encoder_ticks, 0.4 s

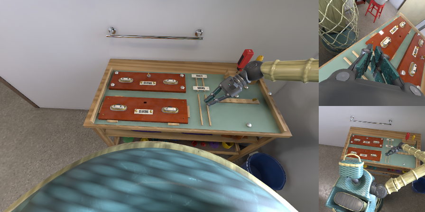R joints 116 48 41 112 -22 -54 -117, 582 -136 136, -41 65 -64, 76 63 14, 8. Torso joints 663. Base. Camera 120 15 700, 55 13 -82, 22 -97 0
3363,2593,2512,3317,1802,1434,722,8,663,0,0,2048

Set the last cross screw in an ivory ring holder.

3218,2531,2625,3292,1987,1457,729,0,663,0,0,2048
